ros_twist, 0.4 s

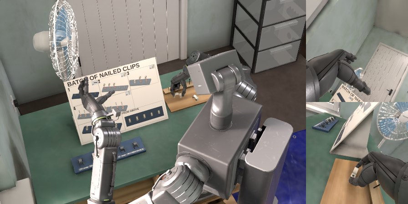R 460 -479 40, -17 31 -93, 88 47 0, 19, tips 12 17 105, 12 60 105, 6 37 53, -8 35 48, -18 34 44. L 483 35 525, 28 -96 -5, -89 -24 -38, 81, tips 13 10 103, 18 -89 104, 3 -89 105, -11 -90 102, -24 -88 86. Base. Camera -256 835 1550, 38 -58 -72, -86 -51 -4

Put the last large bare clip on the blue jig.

right_twist: {linear: {x: -0.079, y: 0.097, z: 0.124}, angular: {x: -0.02, y: -0.01, z: -0.31}}
right_gripper: {position: 0.004}
right_thumb: {thumb_x: 0.000, thumb_y: 0.000, thumb_z: 0.000}
right_index: {index_x: 0.000, index_y: 0.000, index_z: 0.000}
right_middle: {middle_x: 0.000, middle_y: 0.002, middle_z: -0.003}
right_ring: {ring_x: 0.000, ring_y: 0.000, ring_z: 0.000}
right_little: {little_x: -0.001, little_y: 0.002, little_z: -0.003}
left_twist: {linear: {x: -0.001, y: 0.000, z: 0.000}, angular: {x: 0.00, y: 0.00, z: 0.00}}
left_gripper: {position: 0.081}
left_thumb: {thumb_x: 0.000, thumb_y: 0.000, thumb_z: 0.000}
left_index: {index_x: 0.000, index_y: 0.000, index_z: 0.000}
left_middle: {middle_x: 0.000, middle_y: 0.000, middle_z: 0.000}
left_ring: {ring_x: 0.000, ring_y: 0.000, ring_z: 0.000}
left_little: {little_x: 0.000, little_y: 0.000, little_z: 0.000}
cmd_vel: {linear: {x: 0.000, y: 0.000}, angular: {z: 0.000}}
